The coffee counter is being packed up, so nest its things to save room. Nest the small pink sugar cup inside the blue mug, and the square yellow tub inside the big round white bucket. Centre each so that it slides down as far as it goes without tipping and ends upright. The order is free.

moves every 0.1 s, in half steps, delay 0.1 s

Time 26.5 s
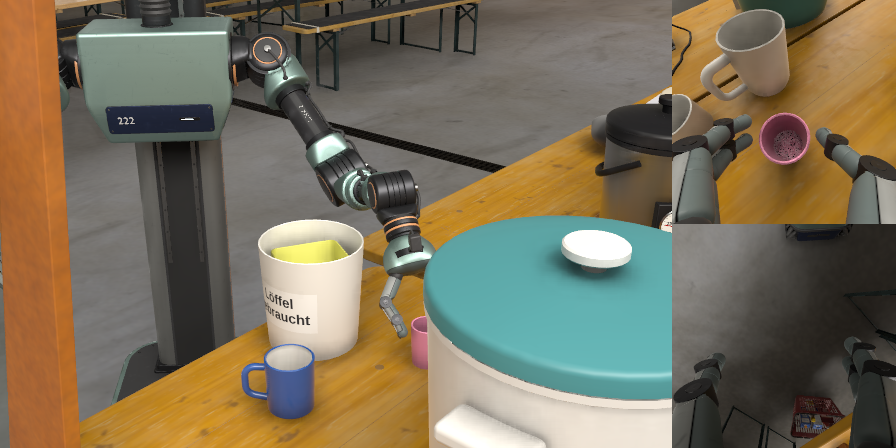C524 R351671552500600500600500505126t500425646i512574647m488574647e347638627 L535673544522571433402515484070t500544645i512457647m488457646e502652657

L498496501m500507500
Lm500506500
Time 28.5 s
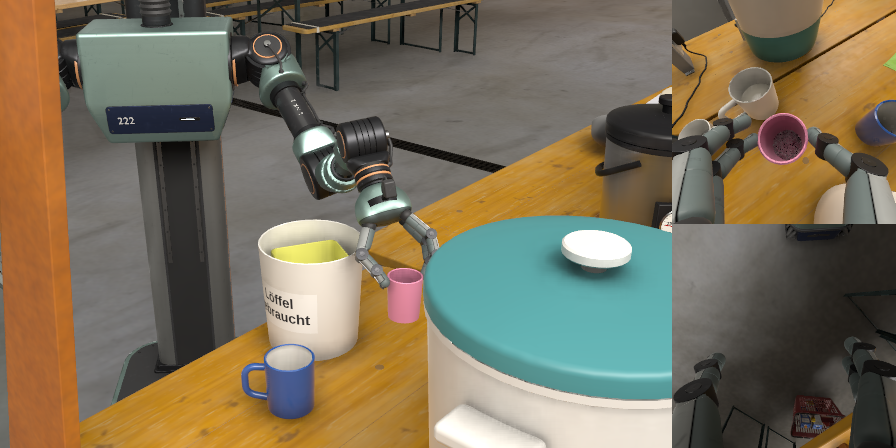C524 R351671552500600500600500505126t500425646i512574647m488574647e347638627 L522645536526571435404515477054t500533645i512457647m488466647e494643644

L405476450499490498500
L401494449499490498500
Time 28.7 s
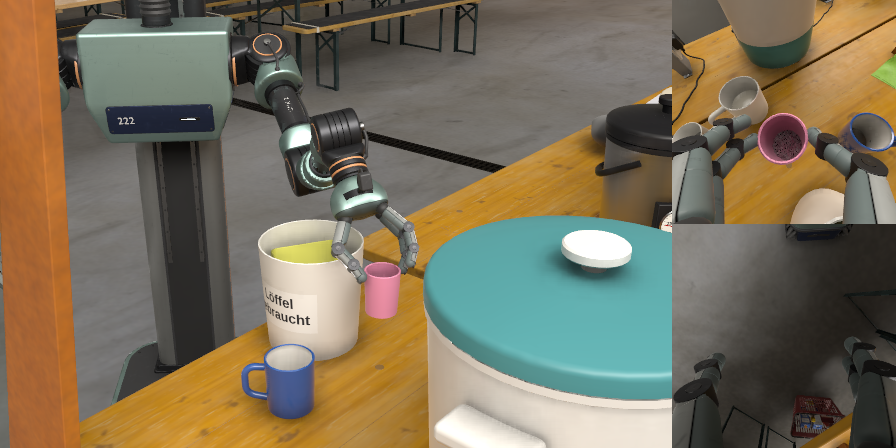C524 R351671552500600500600500505126t500425646i512574647m488574647e347639627 L512642531529571436405515474054t500533645i512457647m488466647e486640638

L401504449500490500500
L402508450500490500500
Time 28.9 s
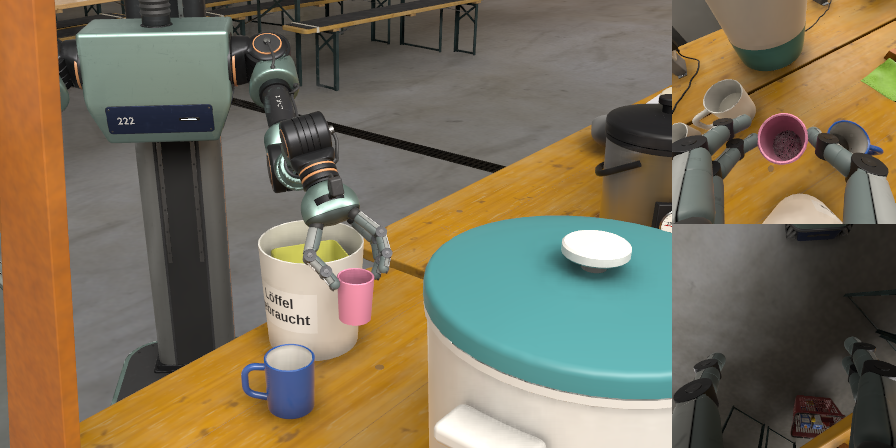C524 R351671552500600500600500505126t500425646i512574647m488574647e347639627 L502642525531571437406515470054t500533645i512457647m488466647e477637634

L410510454499492498500
R500498503 L422508460499494498500
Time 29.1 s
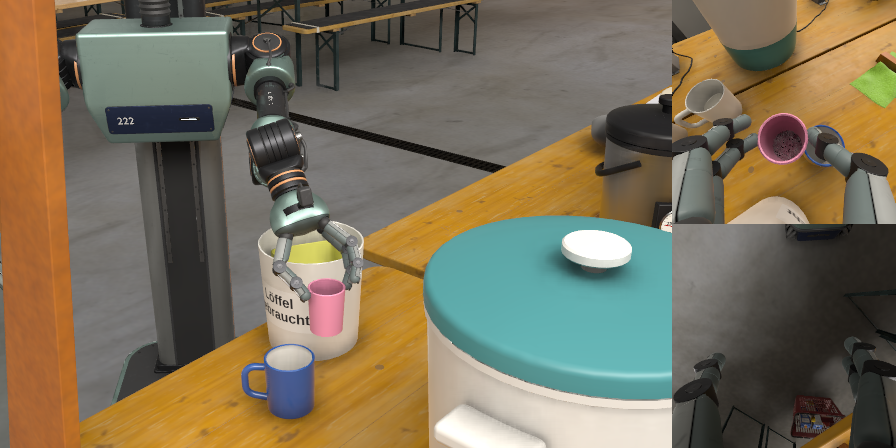C524 R351671552500600500600500505126t500425646i512574647m488574647e347639627 L491643520534571439407515467054t500533645i512457647m488466647e468632631

L440506469
L462502484498498501500
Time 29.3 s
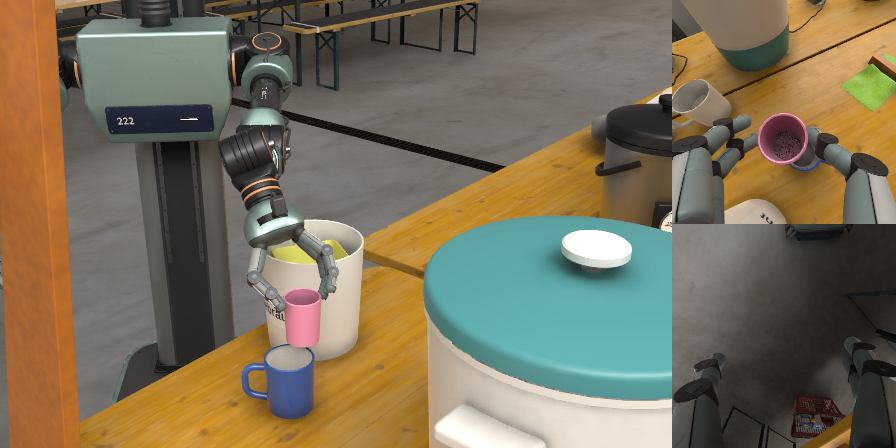C524 R351671552500600500600500505126t500425646i512574647m488574647e347639627 L483644515535571439408516465054t500533645i512457647m488466647e462626628

L483500495
hold
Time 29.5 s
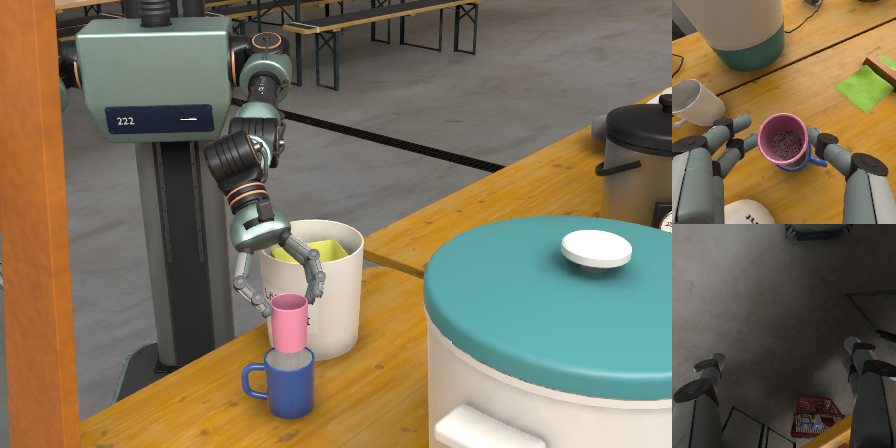C524 R351671552500600500600500505126t500425646i512574647m488574647e347639627 L480645513536571439408515464054t500533645i512457647m488466647e460622627

hold
hold
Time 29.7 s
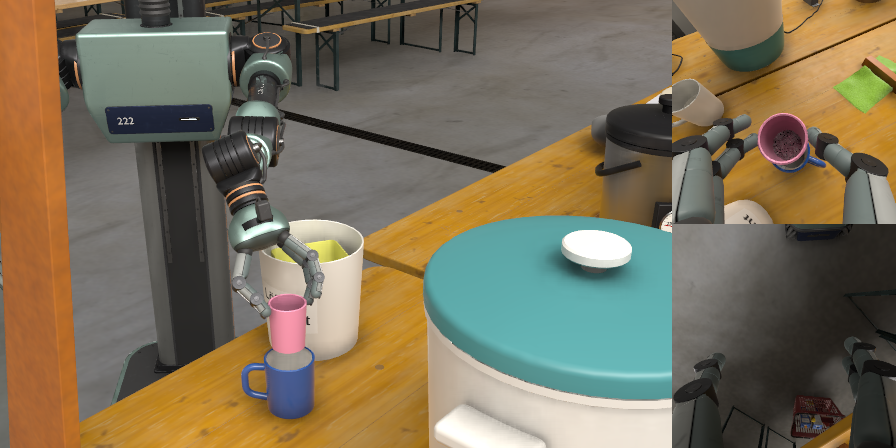C524 R351671552500600500600500505126t500425646i512574647m488574647e347639627 L480645513536571439408515464054t500533645i512457647m488466647e460621627

hold
hold
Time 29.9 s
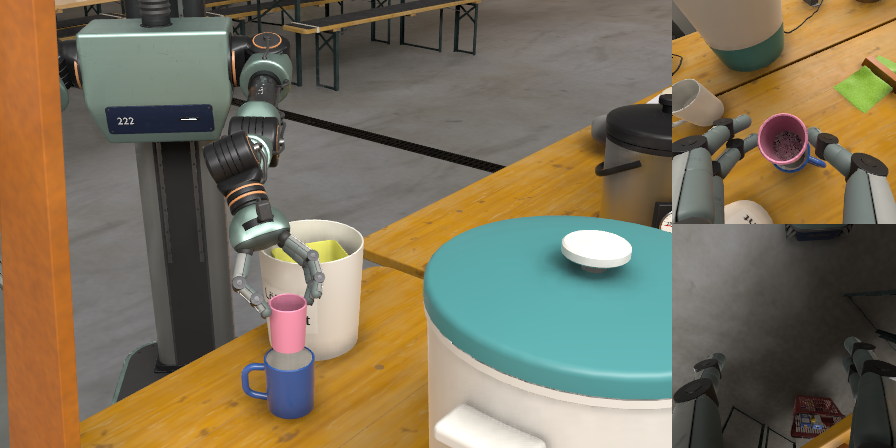C524 R351671552500600500600500505126t500425646i512574647m488574647e347639627 L480645513535571439408515464054t500533645i512457647m488466647e460622627

L502496506
hold
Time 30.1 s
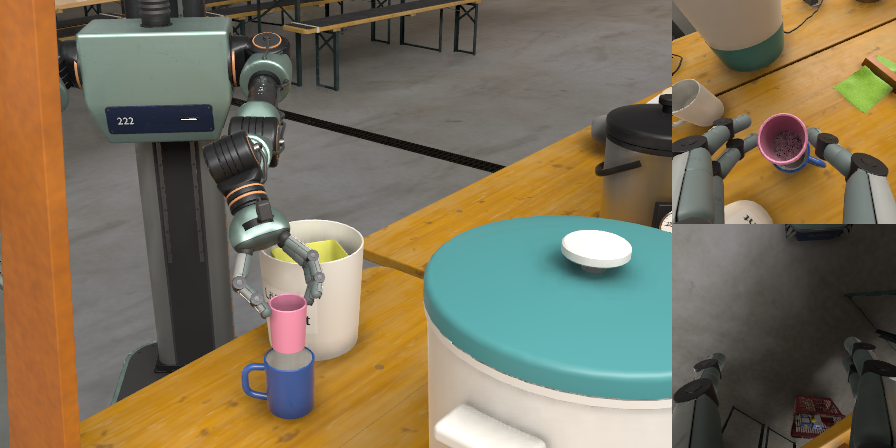C524 R351671552500600500600500505126t500425646i512574647m488574647e347639627 L480645513535571439408515464054t500533645i512457647m488466647e460622627

L502498506
hold
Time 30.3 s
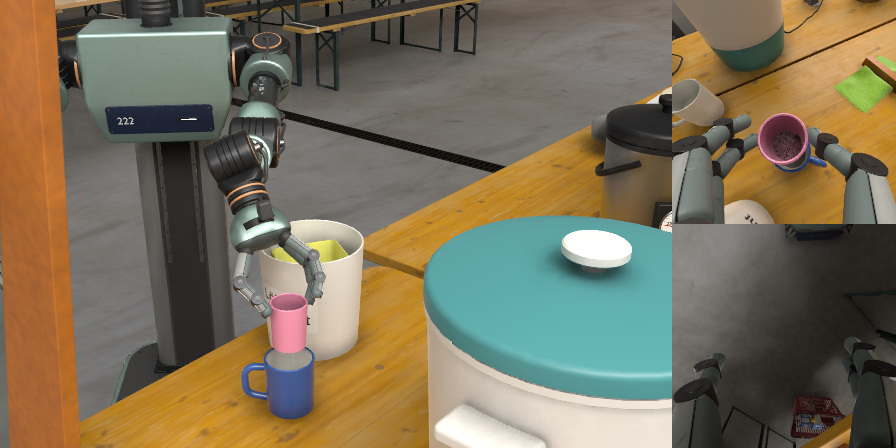C524 R351671552500600500600500505126t500425646i512574647m488574647e347639627 L480645513535571439408515464054t500533645i512457647m488466647e460622627

hold
hold
